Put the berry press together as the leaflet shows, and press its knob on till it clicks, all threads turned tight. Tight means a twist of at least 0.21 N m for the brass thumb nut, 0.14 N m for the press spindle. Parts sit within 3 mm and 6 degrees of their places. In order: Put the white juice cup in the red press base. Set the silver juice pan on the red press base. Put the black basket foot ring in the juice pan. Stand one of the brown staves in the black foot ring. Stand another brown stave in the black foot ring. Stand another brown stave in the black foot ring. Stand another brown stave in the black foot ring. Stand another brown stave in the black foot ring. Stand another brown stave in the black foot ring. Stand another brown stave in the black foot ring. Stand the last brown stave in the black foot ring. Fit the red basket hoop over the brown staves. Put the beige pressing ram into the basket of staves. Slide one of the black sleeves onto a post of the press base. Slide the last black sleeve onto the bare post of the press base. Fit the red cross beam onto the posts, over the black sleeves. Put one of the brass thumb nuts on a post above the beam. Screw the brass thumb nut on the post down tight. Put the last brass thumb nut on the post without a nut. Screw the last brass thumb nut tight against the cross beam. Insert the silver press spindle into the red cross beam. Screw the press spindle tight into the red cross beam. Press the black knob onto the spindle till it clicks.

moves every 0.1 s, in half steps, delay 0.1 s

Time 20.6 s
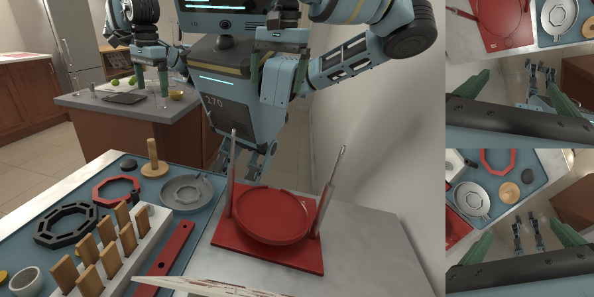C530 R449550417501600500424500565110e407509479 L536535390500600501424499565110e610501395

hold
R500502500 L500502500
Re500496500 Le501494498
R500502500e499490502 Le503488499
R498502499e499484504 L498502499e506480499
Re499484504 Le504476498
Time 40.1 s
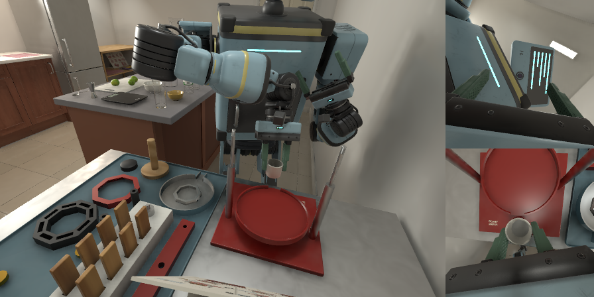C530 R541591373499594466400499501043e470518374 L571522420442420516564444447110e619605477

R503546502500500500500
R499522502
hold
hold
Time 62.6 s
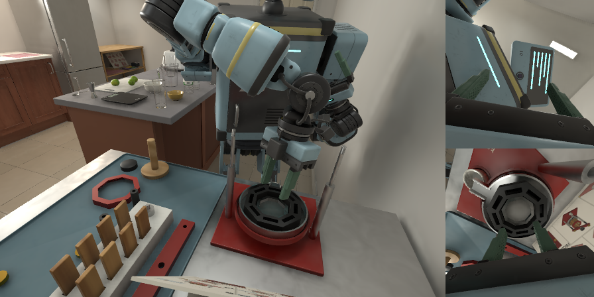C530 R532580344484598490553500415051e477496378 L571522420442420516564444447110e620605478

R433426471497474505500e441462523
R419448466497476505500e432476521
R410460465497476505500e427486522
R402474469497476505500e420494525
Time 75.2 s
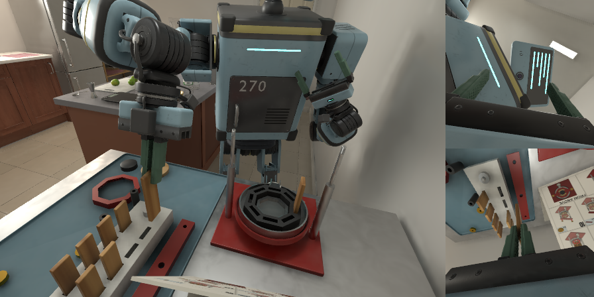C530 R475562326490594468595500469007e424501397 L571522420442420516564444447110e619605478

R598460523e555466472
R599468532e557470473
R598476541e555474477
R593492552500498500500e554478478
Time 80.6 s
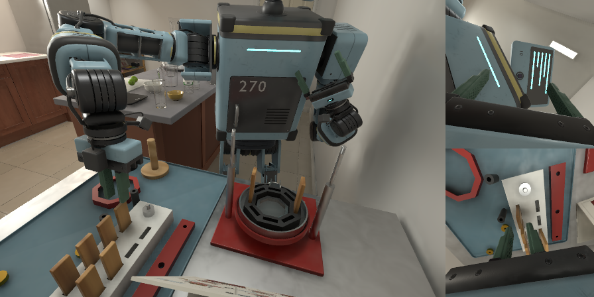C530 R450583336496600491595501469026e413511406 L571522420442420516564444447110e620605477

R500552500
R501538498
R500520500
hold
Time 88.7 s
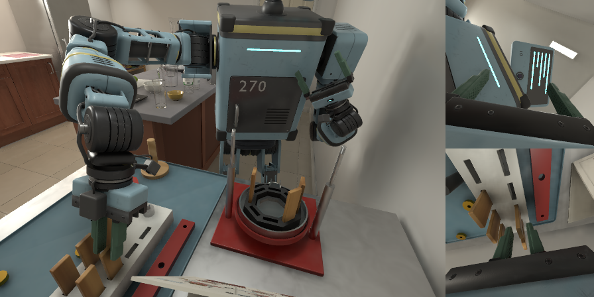C530 R455593310489594468595501468026e427515392 L571522420442420516564444447110e619605478

hold
R500498500498500499474
hold
hold
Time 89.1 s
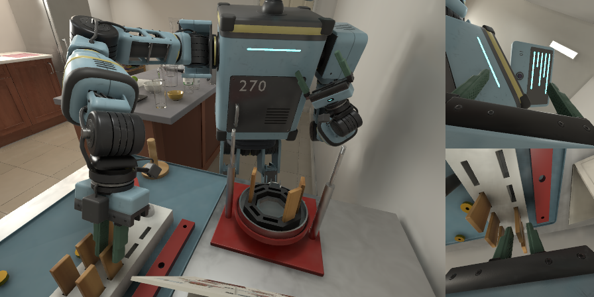C530 R455594310489594468595500468020e427514392 L571522420442420516564444447110e619605478

hold
hold
R500480500
R500452500
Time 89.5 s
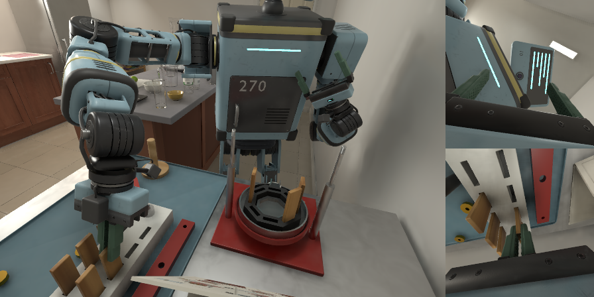C530 R455594310489594468595500468007e427515392 L571522420442420516564444447110e619605478

R508426503500496500500
R518412510502492501500e494460513
R534414518502486501500e497458512
R556424528500482500500e500462510
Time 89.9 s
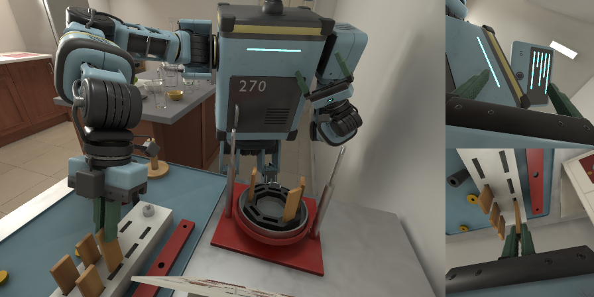C530 R456582310490594467596500470007e425508394 L571522420442420516564444447110e619605477

R571434534500480500500
R580450543503480499500
R583460545501480498500
R588464545500478500500e516470499
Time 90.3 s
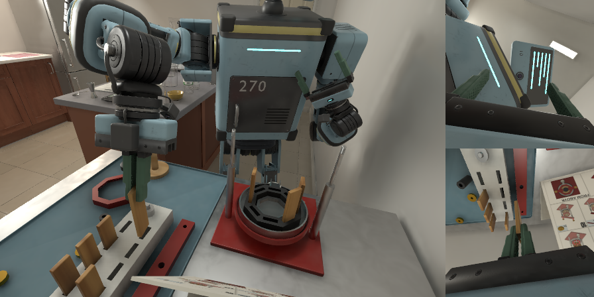C530 R471565318495594467599500486007e426501396 L571522420442420516564444447110e619605478

R589468547500478500500
R590470549500480500500
R587470550500480500500
R586472551501478498500e528476490
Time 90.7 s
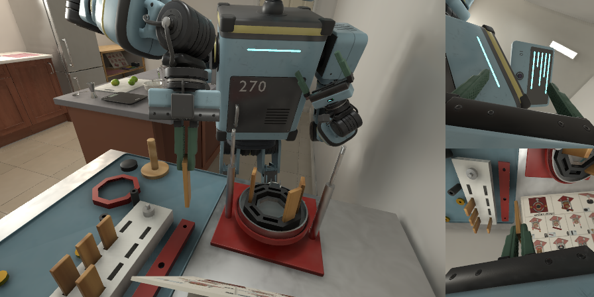C530 R490557329500594466600500502007e430496395 L571522420442420516564444447110e619605477

R586474554501478498500e533470491
R585476556500478500500
R583482559502480501500
R585484560500480500500
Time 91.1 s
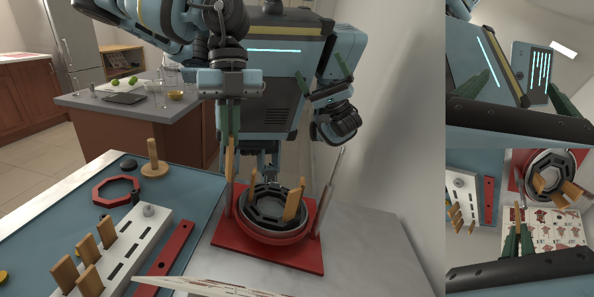C530 R509551341506594467598500518007e437490392 L571523420442420516564444447110e619605478

R590500549500478500500e551486479
R592518532501478498500e567490473
R593534513501480498500
R589550498500480500500
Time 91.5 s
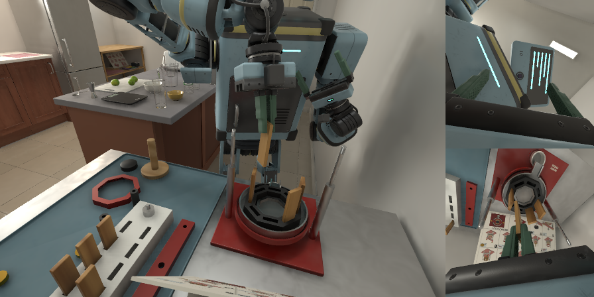C530 R529551352511594468594500534007e449486388 L571522421442420516564444447110e619605478

R572564491500482500500
R550574491498486499500
R528568495498490499500
R510550500e512522489
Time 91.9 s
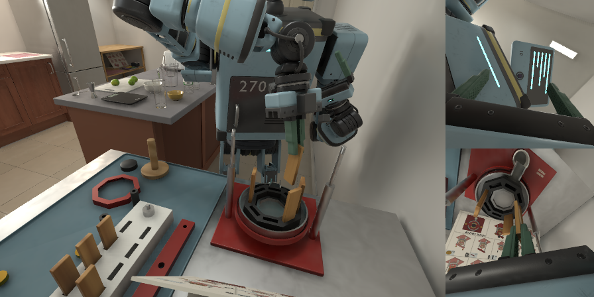C530 R545564351515594470589500546007e463493380 L571522420442420516564444447110e619605477

R500528500e505508496
R500510500
hold
hold
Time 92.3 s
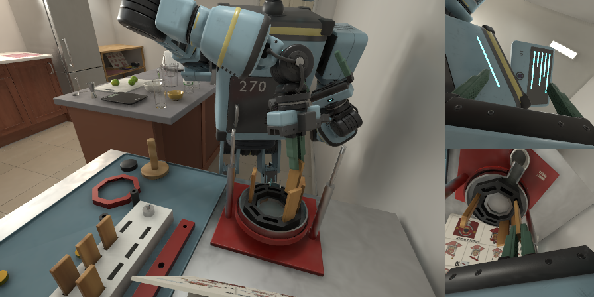C530 R546572351516594470588500548007e465497379 L571522420442420516564444447110e620605477

R500502500
R500514500
R499526502
R499530502
R500526500
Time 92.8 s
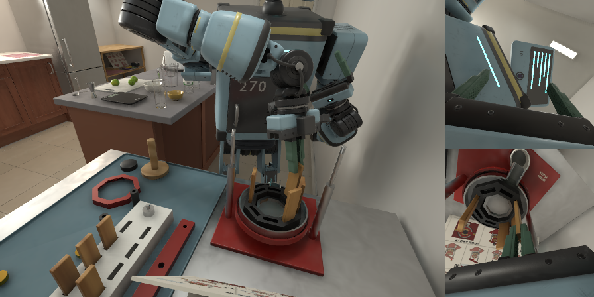C530 R546575351516594470588500547007e465498378 L571522420442420516564444447110e620605477

R500516500
hold
hold
hold
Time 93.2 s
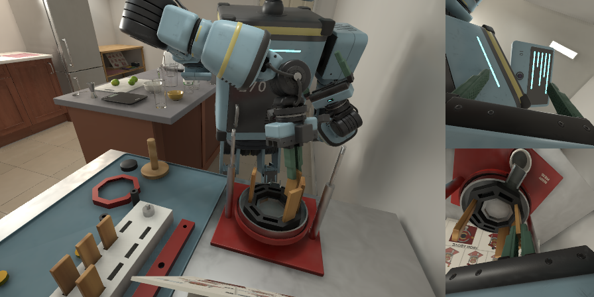C530 R546578351516594470588500548007e465500377 L571522420442420516564444447110e620605477

R500500500500500500511
hold
hold
hold
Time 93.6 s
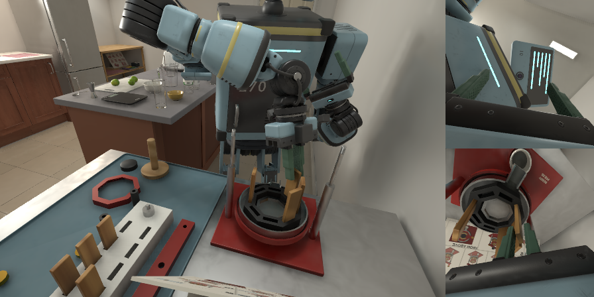C530 R546578351516594470588500548018e465500378 L571522420442420516564444447110e620605477

R500482500
R500450500
R486430495500504500508e480460518
R459428489500510500500e461458525
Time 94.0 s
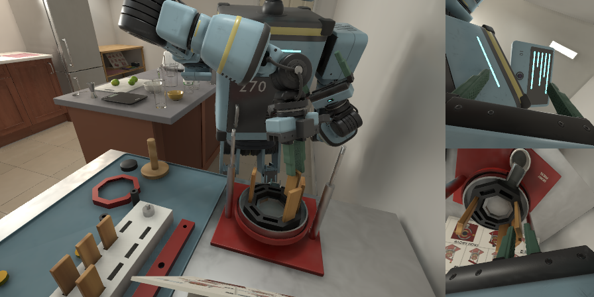C530 R546575351516594470588500547018e465498378 L571522420442420516564444447110e620605477

R432436483500516500500e442468528
R413452479501522498500e432482529
R406466474501522498500e431490530
R402480474502522501500
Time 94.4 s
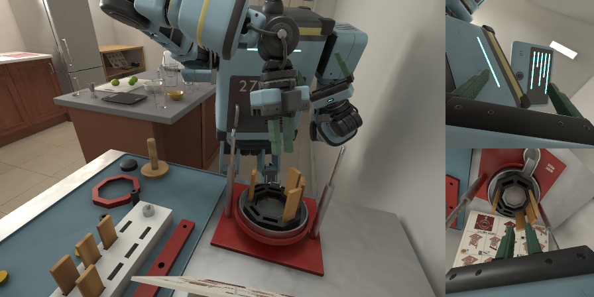C530 R536561348514594469592500539020e453491384 L571522420442420516564444447110e620605478

R403488475499522502500
R400500476499524502500
R400504473500524500500e441510533
R400508473502522501500e446510533
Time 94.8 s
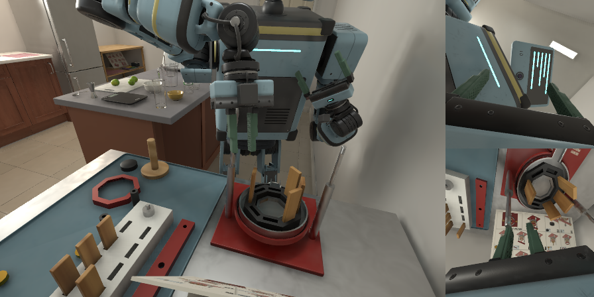C530 R514557342508594467597500523026e438492391 L571522420442420516564444447110e620605478

R402512474500522500500e450518531
R402520477500524500500e452520531
R400522476500524500500
R405528476502522501500
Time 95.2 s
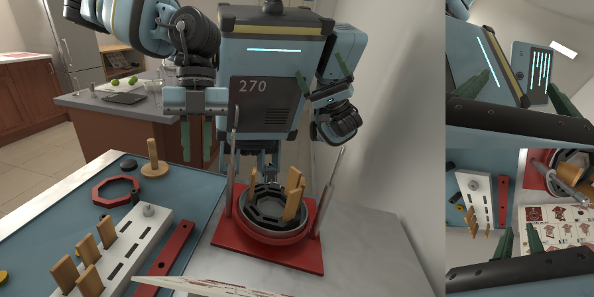C530 R492559336502594466600500505026e426496398 L571522420442420516564444447110e620605478

R405530476499522502500
R408534476499522502500
R408538476500524500500e474524521
R411544478500522500500e479522517
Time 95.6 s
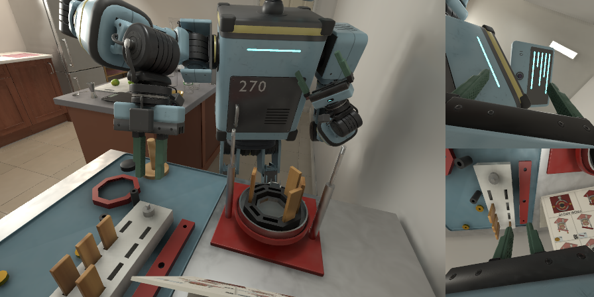C530 R470565331496594467599500488026e418502403 L571522420442420516564444447110e620605478

R417548480499520502500e485520511
R425554482500516500500
R449548487500510500500
R475542495
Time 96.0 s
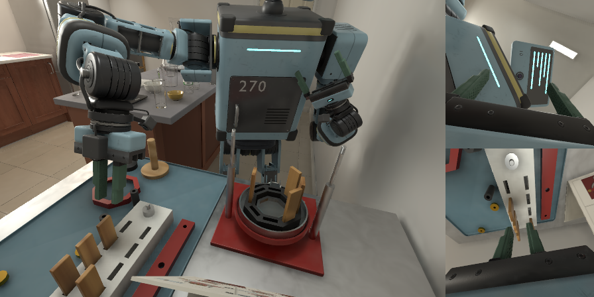C530 R449577326490594468596500471026e414507406 L571522420442420516564444447110e620605478

R494526498
R498510499
R501502498
hold
